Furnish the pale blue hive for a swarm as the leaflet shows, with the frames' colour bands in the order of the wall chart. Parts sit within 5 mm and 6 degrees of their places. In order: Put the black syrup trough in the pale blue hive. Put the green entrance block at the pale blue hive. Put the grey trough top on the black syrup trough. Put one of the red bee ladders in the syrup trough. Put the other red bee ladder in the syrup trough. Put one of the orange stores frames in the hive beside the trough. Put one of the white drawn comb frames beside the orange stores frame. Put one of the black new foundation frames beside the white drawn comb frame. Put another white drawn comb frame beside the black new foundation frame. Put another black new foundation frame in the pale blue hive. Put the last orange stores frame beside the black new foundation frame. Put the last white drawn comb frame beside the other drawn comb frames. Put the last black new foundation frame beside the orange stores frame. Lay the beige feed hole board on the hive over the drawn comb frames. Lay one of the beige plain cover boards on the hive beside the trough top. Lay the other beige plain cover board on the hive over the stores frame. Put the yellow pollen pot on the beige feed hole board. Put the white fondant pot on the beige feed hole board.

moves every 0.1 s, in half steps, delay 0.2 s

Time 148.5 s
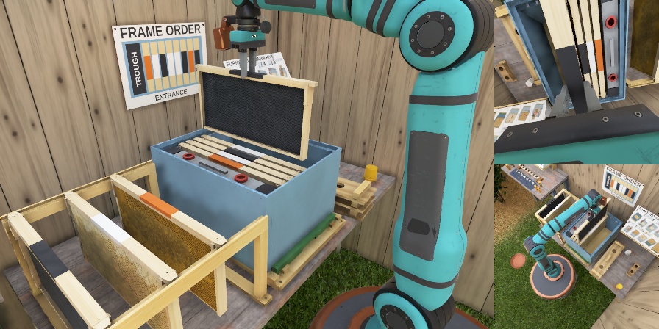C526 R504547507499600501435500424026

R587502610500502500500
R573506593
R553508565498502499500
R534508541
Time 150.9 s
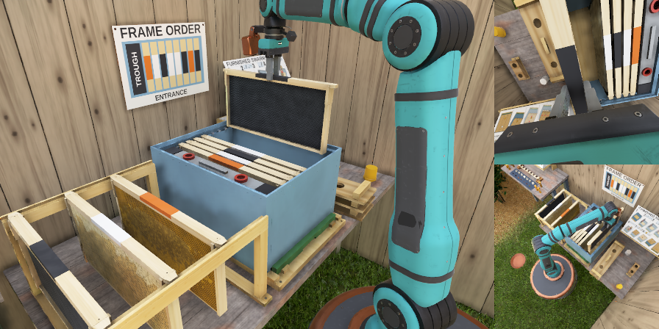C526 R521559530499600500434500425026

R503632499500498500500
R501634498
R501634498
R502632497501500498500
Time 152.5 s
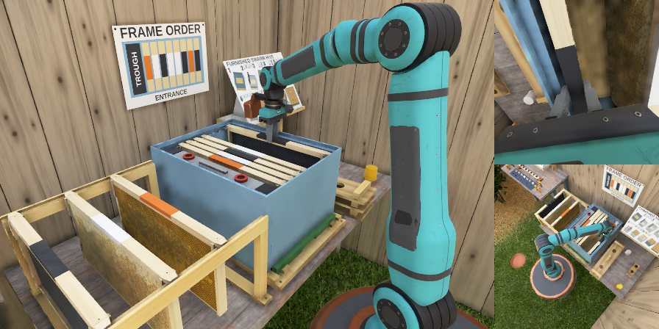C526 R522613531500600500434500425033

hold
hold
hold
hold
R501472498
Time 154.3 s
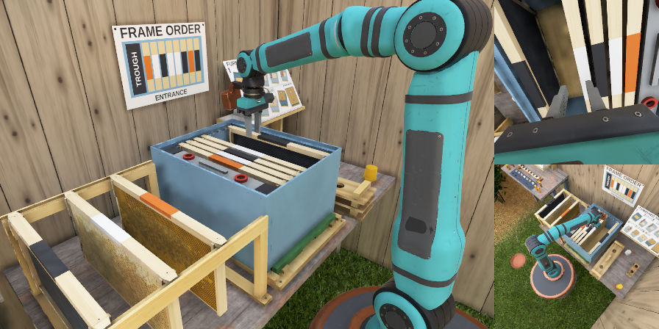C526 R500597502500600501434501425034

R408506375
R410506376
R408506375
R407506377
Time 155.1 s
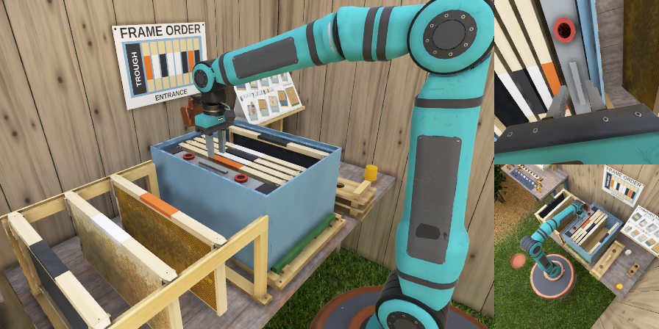C526 R472599464500600501434501425034

R410510376
R409512378
R409516378
R411520382
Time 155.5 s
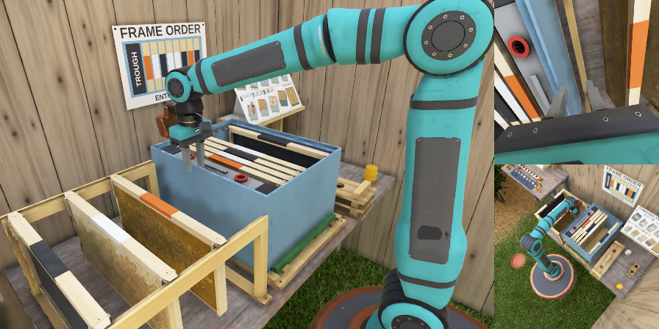C526 R458601446500600501434501425034

R423526398
R439530418
R461528447
R478524471
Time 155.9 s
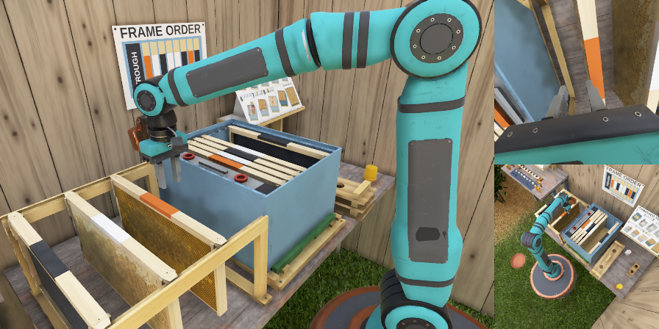C526 R445604428500600501434501425034

R491514488
R498510496
hold
hold
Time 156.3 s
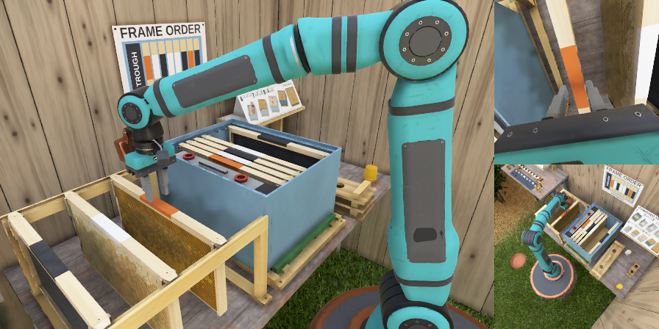C526 R441608423500600501434501425034

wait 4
R503498502
hold
hold
hold
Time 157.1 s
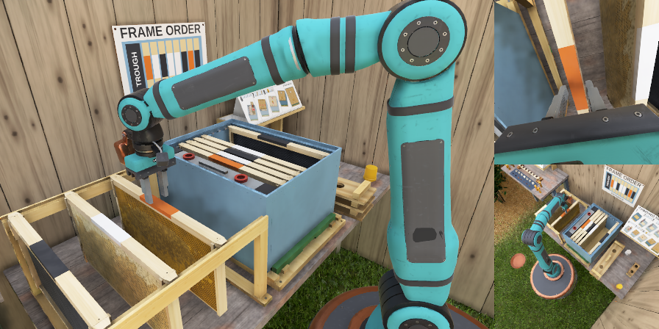C526 R441609423500600500434500425034

hold
R503516502500500500504
R505536503
R505556503
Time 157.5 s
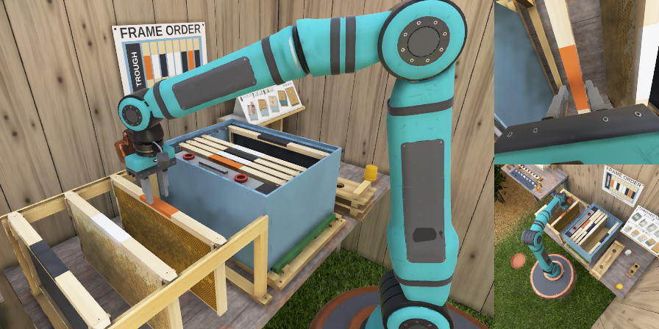C526 R441609423500600500434500425039

R503566502
R502566501
R503562499
R503550499
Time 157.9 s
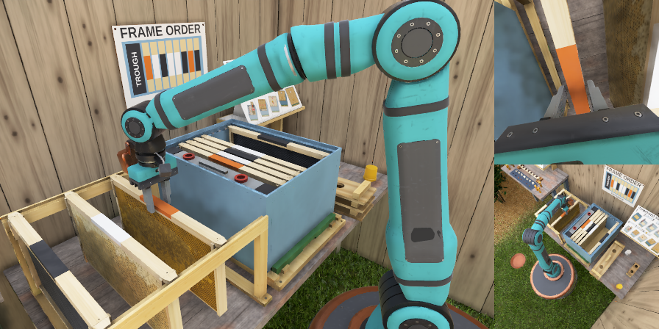C526 R441619424500600500434500425038

R503538499
R503524499
hold
hold
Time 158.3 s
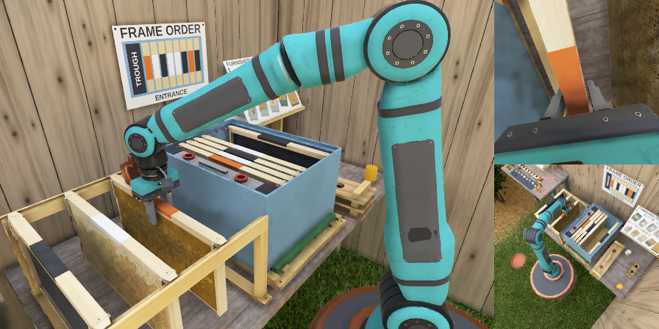C526 R441626424500600500434500425038

R502498501500500500477
hold
hold
hold
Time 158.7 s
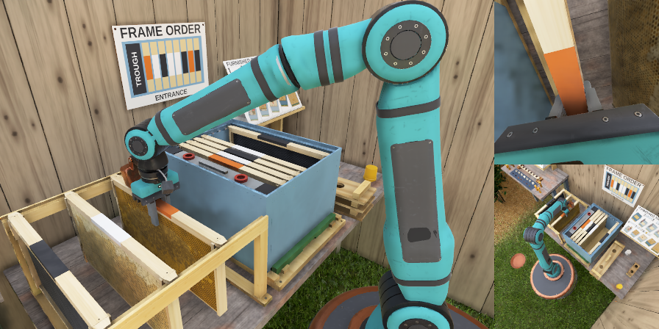C526 R441627423500600500434500425027

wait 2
R502496501497500501500
R502494501
R502492501496500502500
R500492500495500504500
R500490500493500505500
R499488497491500508500
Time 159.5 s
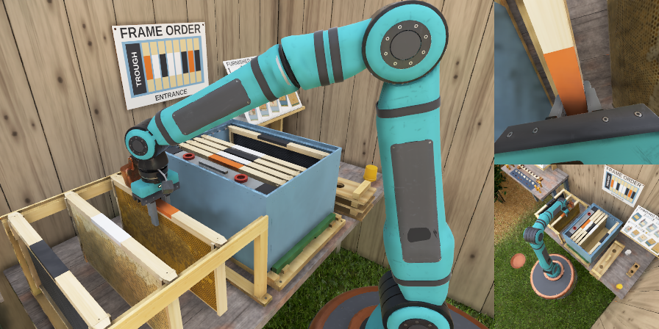C526 R441627423499600499434499425027

R499488497490500510500
R499486497489500512500
R498486496487500511500
R498484496486500513500
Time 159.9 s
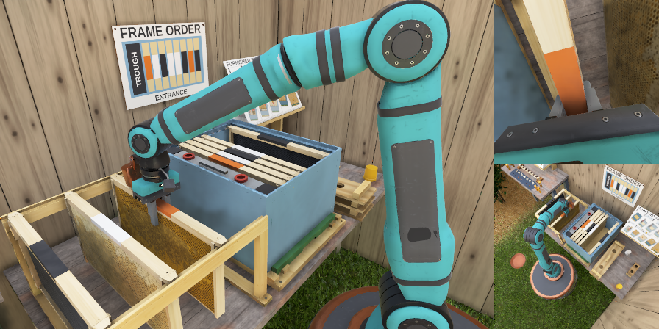C526 R441627423496600495434494425027

R498484496485500514500
R498484496485502514500
R498482496485502514500
R498480496485500514500
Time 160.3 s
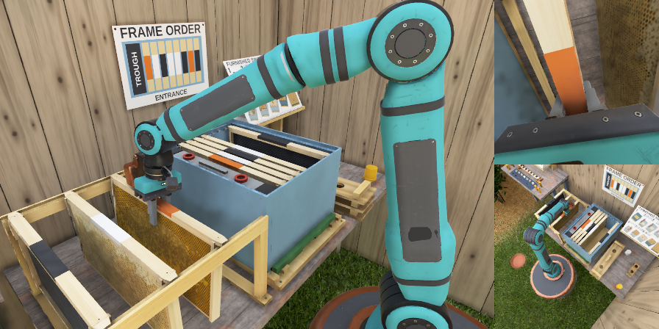C526 R440626422490599488435484426027

R498478496485500514500
R498474496484500516500
R499472497484500516500
R501470498482500515500
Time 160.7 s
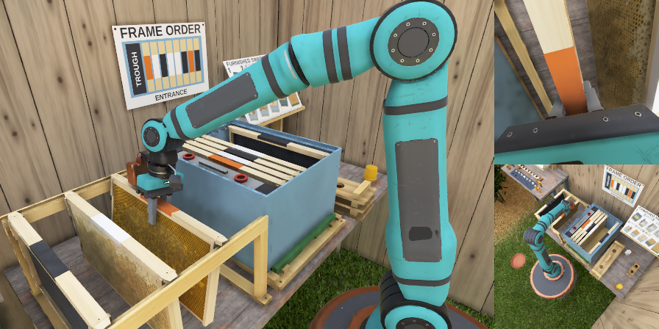C526 R439625421484597481436475427027

R502470501483500513500
R503460502486500513500
R504458505487502511500
R504456505490502510500
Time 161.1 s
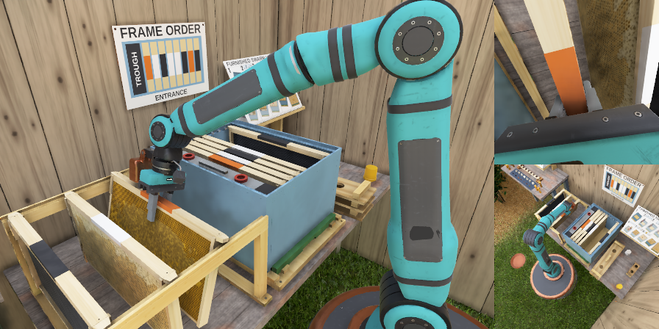C526 R439623421477594473438465430027

R504462505491500508500
R505468503493500508500
R506472501493500508500
R506474501
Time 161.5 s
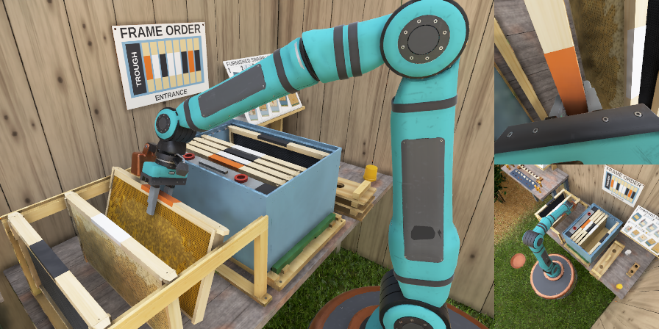C526 R439618421473591469440459432027

hold
R503482502
hold
R502486501495500504500
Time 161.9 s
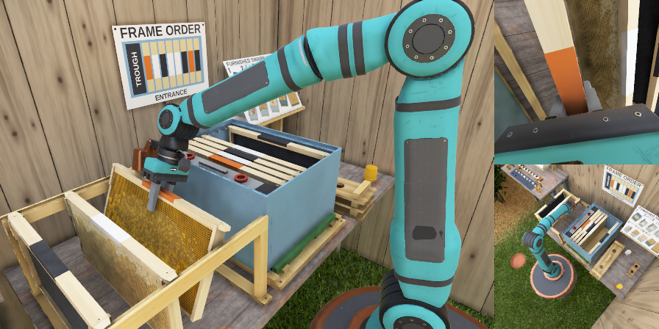C526 R440616421472590468440457432027

hold
hold
hold
R505482503
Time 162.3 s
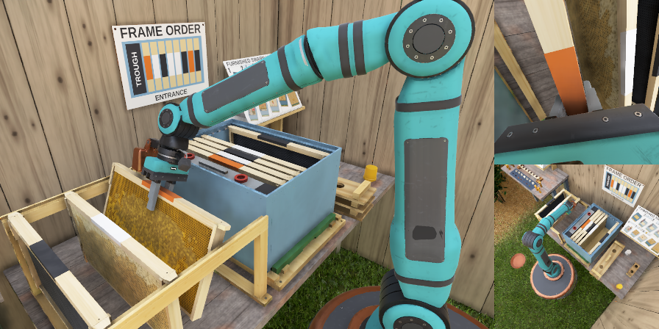C526 R440616421471590467441456433027

R507474504
R511464509
R512454511
R514448515
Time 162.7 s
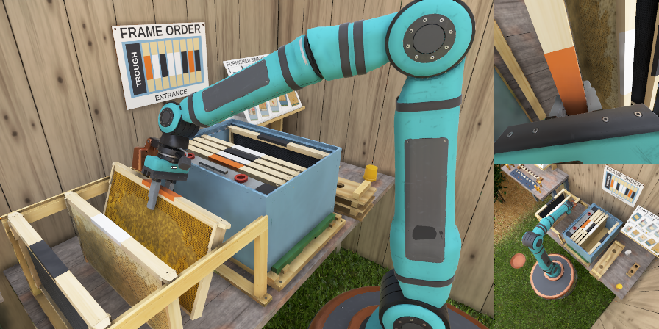C526 R440615422472590467440456433027

R514444515
R516442516
R516440516
R516440516
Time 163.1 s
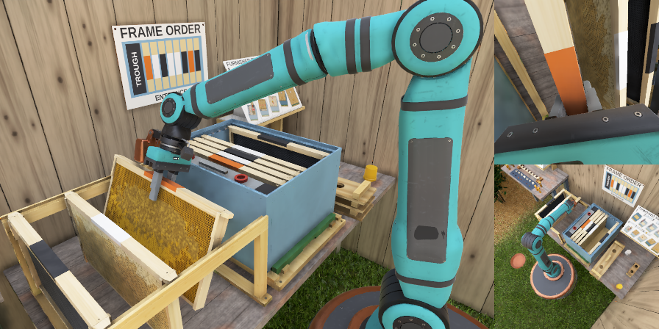C526 R442608424472590467440456433027

R516442516
R516442516
R516442516
R516442516
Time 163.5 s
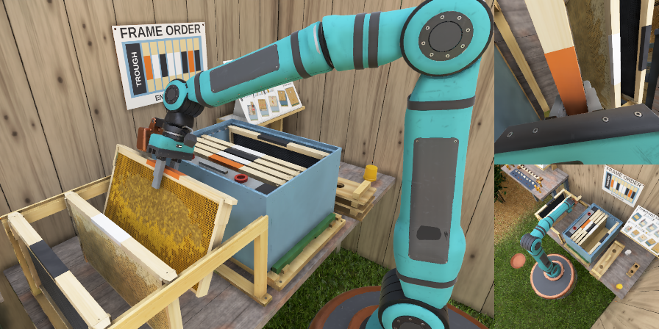C526 R444601427472590467440456433027

R514442515
R514442515
R514440515
R516442516
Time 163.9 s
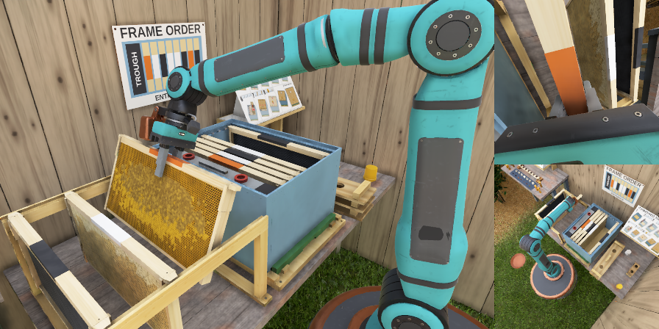C526 R446594429472590467440456433027

R516442516
R516442516
R516442516
R516442516
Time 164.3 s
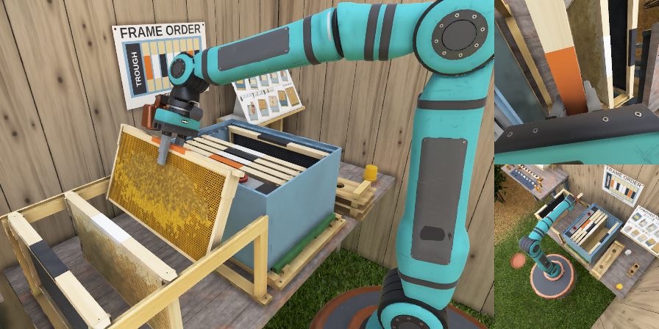C526 R448587431472590467440456433027

R516442516
R514442515
R517442514
R514442515
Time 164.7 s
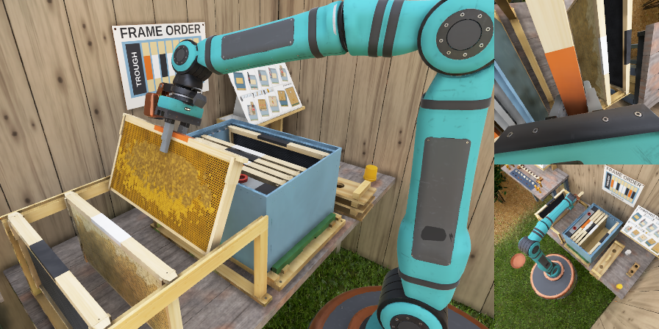C526 R450580434472590467440456433027

R516442516
R514442515
R516442516
R516442516
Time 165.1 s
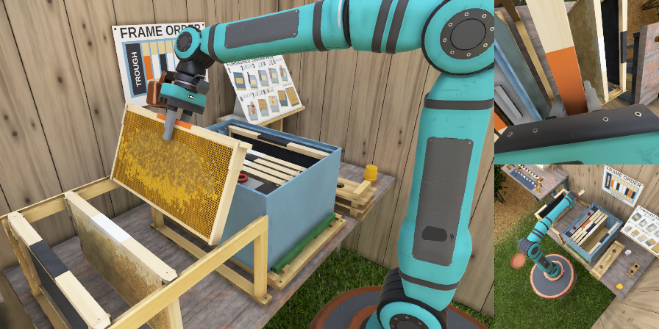C526 R452573436472590467440456433027

R520444518
R520446521
R523448525
R528452532
